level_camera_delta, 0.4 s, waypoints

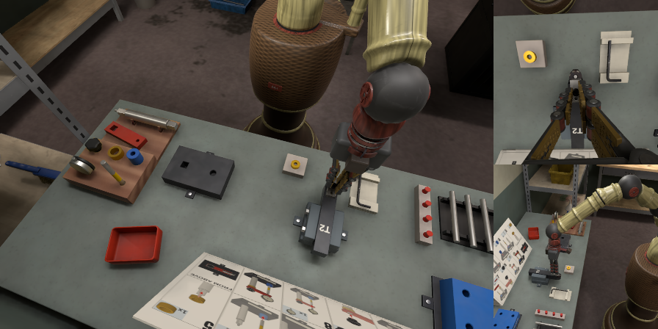R 204 532 271, 0 100 1, 95 0 -30, 10. Base. Camera 630, -1 86 52, 100 1 0

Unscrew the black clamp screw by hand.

R500499497499500500524 B500500500
